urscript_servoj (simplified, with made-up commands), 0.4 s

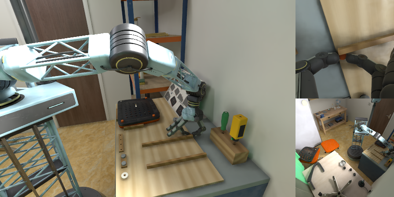R joints -36 80 44 64 -59 67 -127, 522 652 19, 3 -19 -98, -83 -55 8, 13, tips 0 -24 158, 30 119 162, 0 12 160, -30 122 159. Torso joints 688. Base. Camera 798 -8 588, -60 68 -43, 77 64 -5
servoj([-0.6219, 1.4033, 0.7757, 1.1239, -1.0353, 1.1626, -2.2209])
rq_move(232)
set_thumb([0.000, -0.024, 0.158])
set_index([0.030, 0.119, 0.162])
set_middle([0.000, 0.012, 0.160])
set_ring([-0.030, 0.122, 0.159])
set_torso([0.688])
set_base([0.000, 0.000, 0.0000])

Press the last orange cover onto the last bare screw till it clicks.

rq_move(255)
set_thumb([0.000, -0.020, 0.157])
set_index([0.030, 0.118, 0.163])
set_middle([0.000, 0.007, 0.157])
set_ring([-0.030, 0.117, 0.163])
set_base([0.000, 0.000, -0.0001])
